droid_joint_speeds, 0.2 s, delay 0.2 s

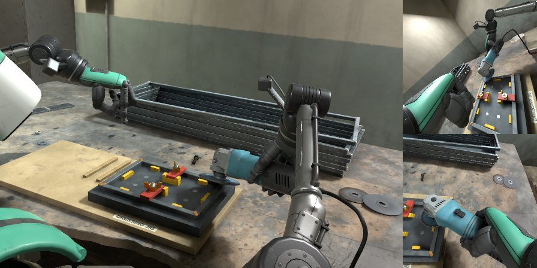R joints 104 41 -52 74 80 -96 47, 664 -208 136, -32 42 -85, 91 -12 -40, 28, tips 22 29 122, 17 79 125, 4 65 124, -12 64 120, -28 69 109. L joints 137 64 -90 114 99 -49 12, 583 112 214, 24 -24 -94, -69 64 -34, 0, tips 21 -44 80, 18 -45 124, 6 -44 74, -10 -40 66, -23 -38 60. Torso joints 75. Base. Camera 6 -509 500, 77 53 -35, 59 -80 7

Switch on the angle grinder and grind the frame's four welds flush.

[-0.02, -0.03, 0.01, -0.03, -0.02, -0.03, 0.00, 0.86, 0.000, 0.000, 0.000, 0.000, 0.000, 0.000, 0.000, 0.000, 0.000, 0.000, 0.000, 0.000, 0.000, 0.000, 0.000, 0.00, 0.00, 0.00, 0.00, 0.00, 0.00, 0.00, 1.00, 0.000, 0.000, 0.000, 0.000, 0.000, 0.000, 0.000, 0.000, 0.000, 0.000, 0.000, 0.000, 0.000, 0.000, 0.000, 0.000, 0.000, 0.000, 0.00]
